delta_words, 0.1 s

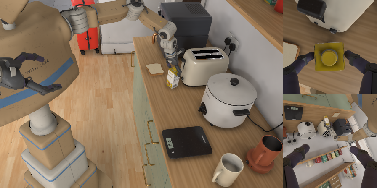R -245 432 530, 51 51 69, -59 -37 71, 86, tips 0 -52 146, 0 51 147. L 244 860 1114, 29 94 19, 54 0 -84, 61, tips 0 39 146, 0 -39 146. Camera 971, 4 69 73, 100 -5 0

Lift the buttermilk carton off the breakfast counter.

R right 0 tipaway 13 cw 13 tipleft 18 open 1t500500500i500500500 L right 0 open 1t500500500i500500500
